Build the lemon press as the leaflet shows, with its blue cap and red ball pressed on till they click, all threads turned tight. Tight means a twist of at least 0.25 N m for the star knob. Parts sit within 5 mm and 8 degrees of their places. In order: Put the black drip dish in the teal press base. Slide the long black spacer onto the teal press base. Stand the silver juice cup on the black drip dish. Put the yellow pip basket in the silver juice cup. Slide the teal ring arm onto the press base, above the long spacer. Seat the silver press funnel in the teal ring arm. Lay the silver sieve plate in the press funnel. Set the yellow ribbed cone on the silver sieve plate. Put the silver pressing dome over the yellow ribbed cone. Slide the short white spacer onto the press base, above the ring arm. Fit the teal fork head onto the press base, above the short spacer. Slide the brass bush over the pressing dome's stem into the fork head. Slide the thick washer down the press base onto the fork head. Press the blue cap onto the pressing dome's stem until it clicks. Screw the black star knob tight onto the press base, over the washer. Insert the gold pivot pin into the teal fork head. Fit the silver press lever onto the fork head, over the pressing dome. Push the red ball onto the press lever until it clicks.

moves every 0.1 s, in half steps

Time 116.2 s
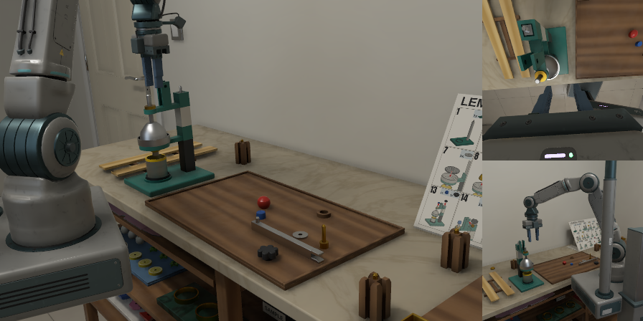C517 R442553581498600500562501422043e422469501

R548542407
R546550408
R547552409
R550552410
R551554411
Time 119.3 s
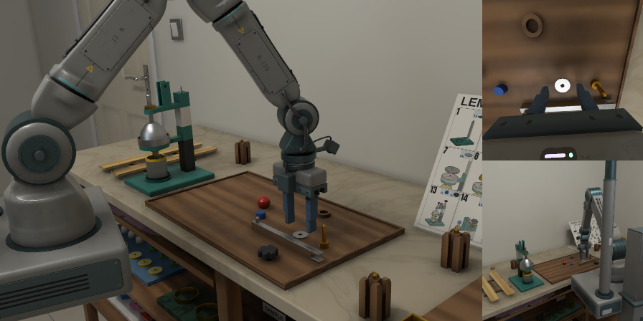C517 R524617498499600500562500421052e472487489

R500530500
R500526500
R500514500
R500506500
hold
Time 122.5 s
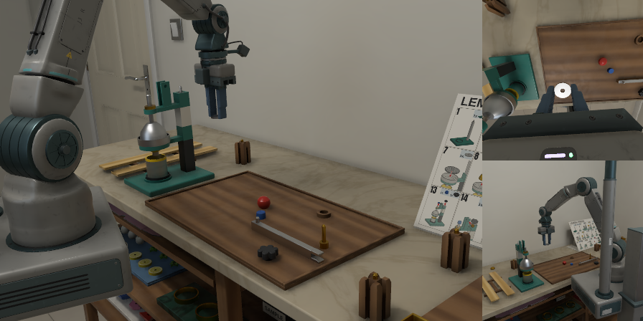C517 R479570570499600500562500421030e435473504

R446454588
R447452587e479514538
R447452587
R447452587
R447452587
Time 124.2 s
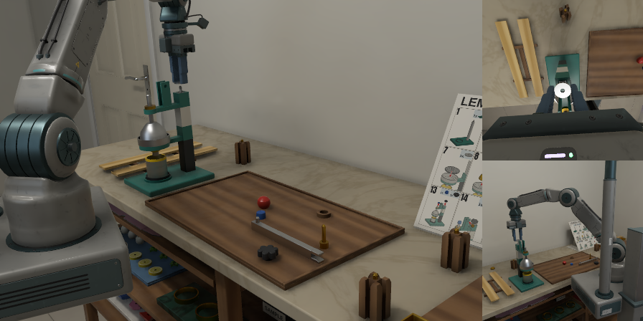C517 R454555611499600500562500422030e428486528

R499508498
R500510500
R500512500
R502512499
R500512500
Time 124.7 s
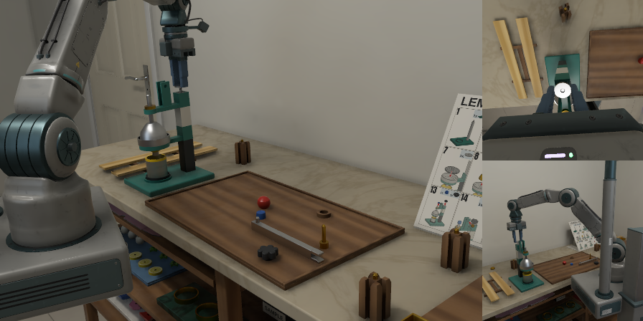C517 R454558611499600500562500422030e428486528

R500512500
R500512500
R499512498
R499510498
R500506500
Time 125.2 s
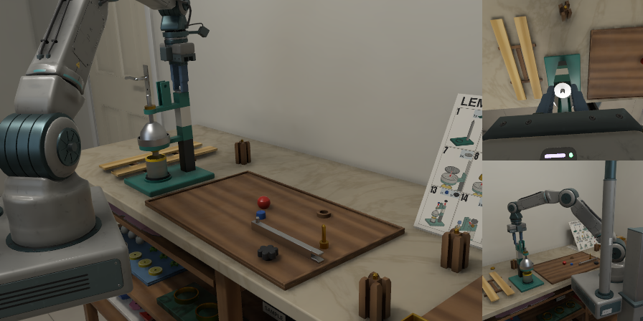C517 R454561611499600500562500422030e428487528

hold
hold
hold
R500500500500500500511
hold
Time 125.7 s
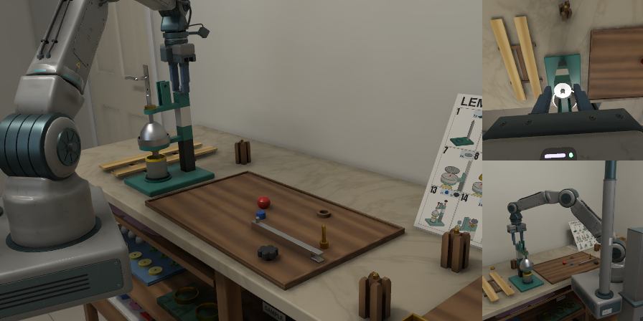C517 R454561611499600500562500422041e428487528

hold
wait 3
R500474497
R504448492
R519438469
R532454445
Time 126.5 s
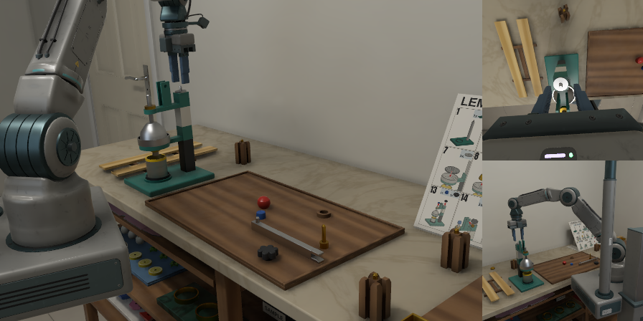C517 R455553609499600500562500422041e428485526

R543490426
R546528418
R545552416
R546556418
R546554418
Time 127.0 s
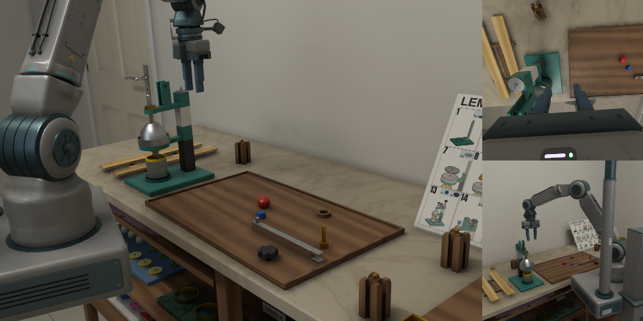C517 R467560589499600500562500422041e431476513

R546554418
R546556418
R546556418
R546556418
R546554418
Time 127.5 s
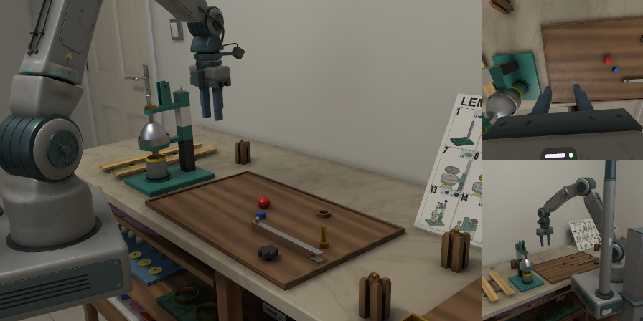C517 R479574568499600500562500422041e434473505

R546554418
R546556418
R546556418
R546556418
R546556418
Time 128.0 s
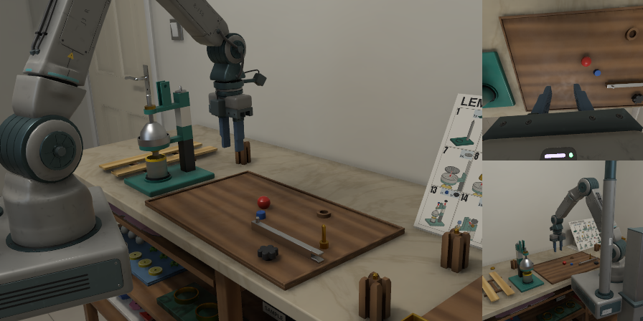C517 R491588547499600500562500421041e442474501

R546556418e535512495
R545556419
R543558423
R536566437
R529570453
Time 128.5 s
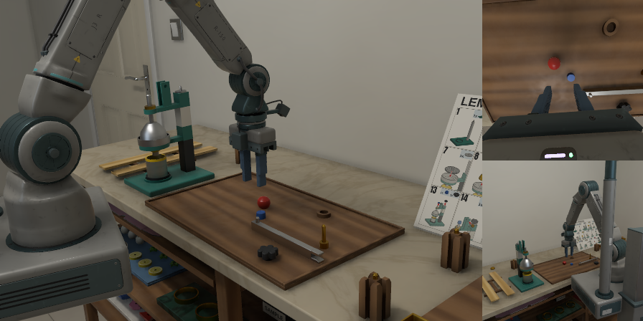C517 R503604527499600500562500421041e453478499

R515566475
R505552488
R500530497
hold
hold
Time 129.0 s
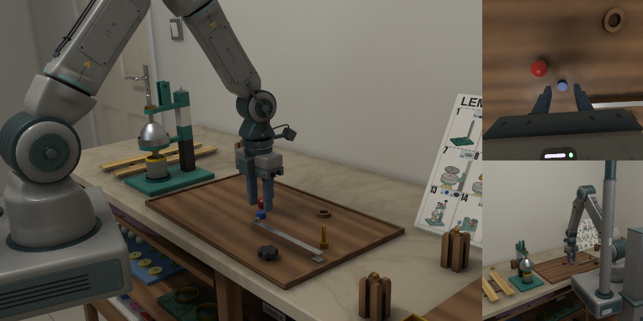C517 R505615524499600500562500421041e460484502

hold
R500514500
R500530500
R500532500
R500522500
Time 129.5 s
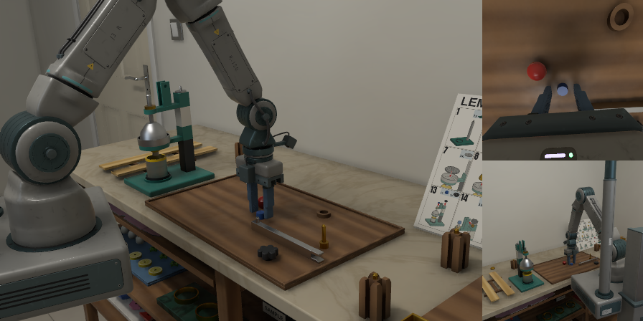C517 R505620524499600500562500421041e463486503

R500510500
hold
hold
R500498500500500500470
hold
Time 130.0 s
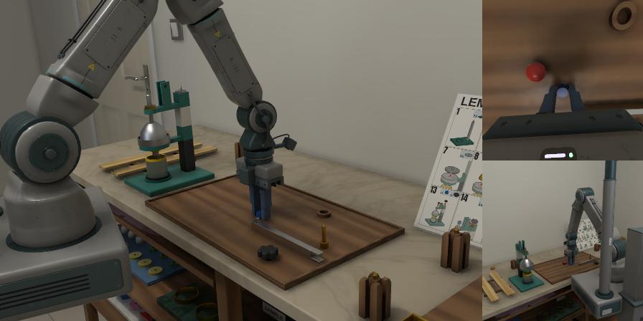C517 R505620524499600500562500421020e463487503

R500500500
hold
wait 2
R495474504
R490446510
R473424527
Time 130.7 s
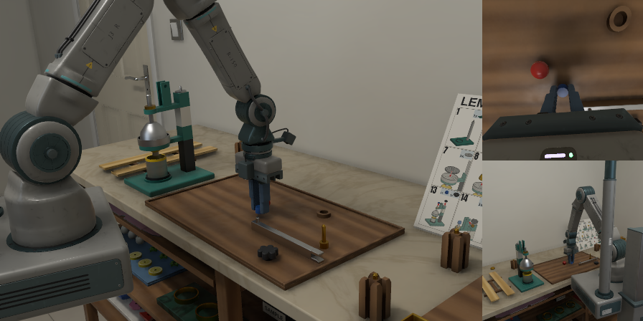C517 R504615525500600500562500421020e460484502

R456420544
R446418557
R445418558
R445418558
R443418560
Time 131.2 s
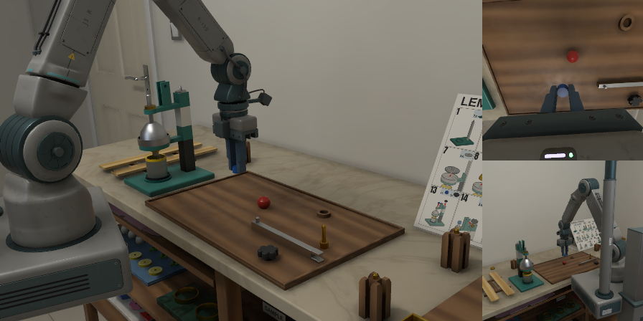C517 R491595538500600500562500421020e442473500

R441418561
R440418559
R440422562
R438426564
R437432568
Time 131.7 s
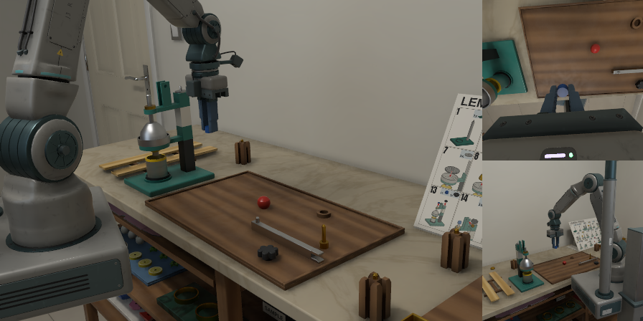C517 R475574554500600500562500421020e430468495

R432436571
R430442573
R427448575
R426454577
R424460578
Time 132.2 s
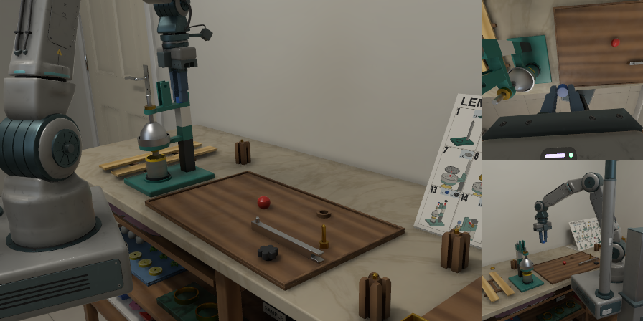C517 R457559572499600499562500421020e424468498

R423466579
R424468581
R425476579
R430486573
R453512549
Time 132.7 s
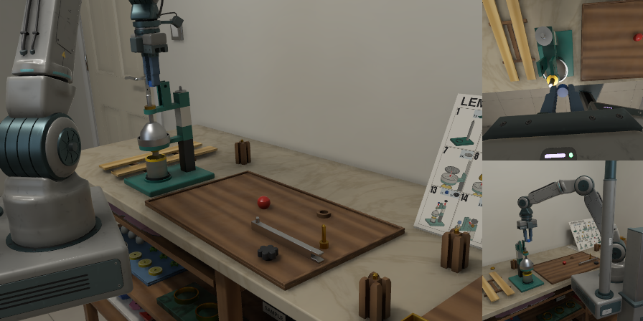C517 R437552592499600499562500422020e421472509

R478532523
R494530505e493504511
Re493500504
hold
R502500499
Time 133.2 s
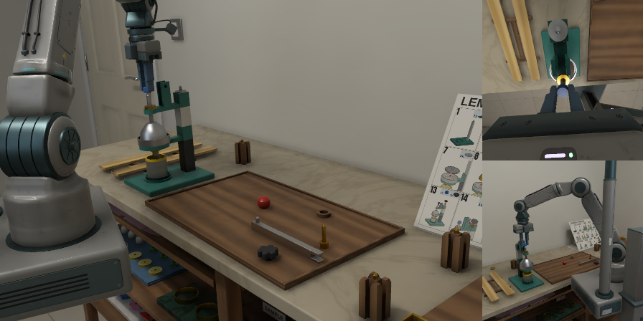C517 R434557595499600500562500422020e419474512

hold
hold
hold
R502502499
R502506499502500499500
R502510499
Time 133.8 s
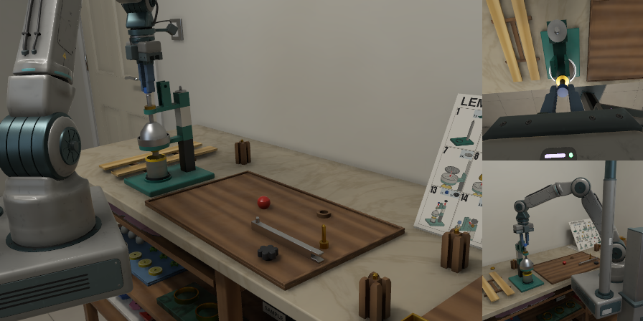C517 R434558595499600500562500422020e419474512

R500512500
R500512500
R500512500
R500512500
R500512500
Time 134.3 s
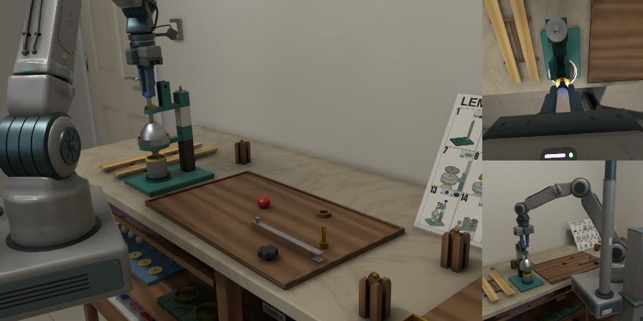C517 R434560595500600500562500422020e419474513

R500514500
R500518500
R501524502
hold
hold
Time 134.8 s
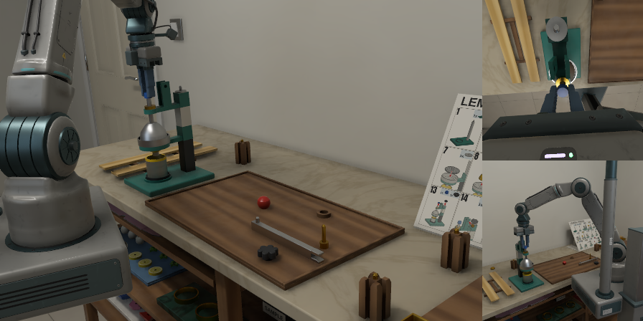C517 R434561595500600501562501422020e419474513

R501528502
R501530502
R503534500
R503536500
hold
hold
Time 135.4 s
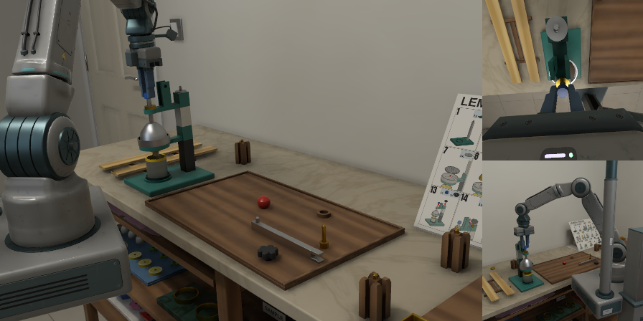C517 R434561595500600501562501422020e419474513

R503516500
R503502500
R503498500
R502500499500500500511
R500500500
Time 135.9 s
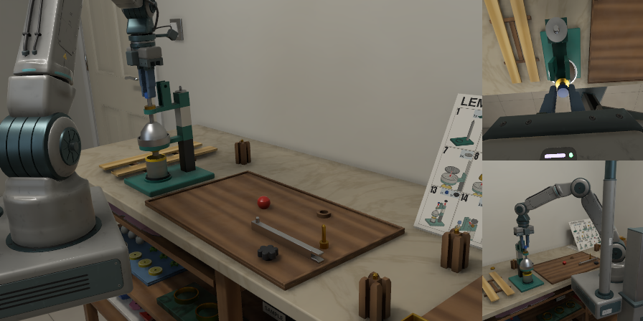C517 R434561595500600500562501422022e419474513

R500500500
hold
hold
hold
R502472499
R505446493
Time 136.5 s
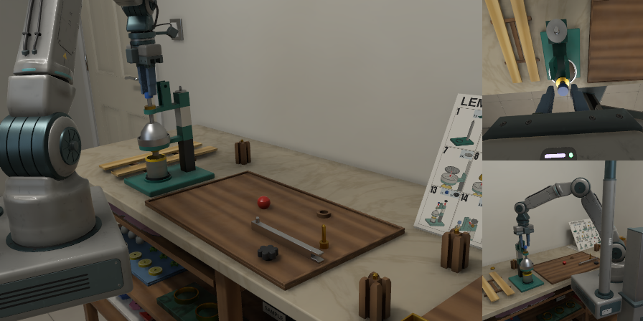C517 R434557595500600500562500422031e419474512

R519436466500496500500
R535450438500492500524
R548486419500490500500
R551522411500490500500
R553546410500490500500
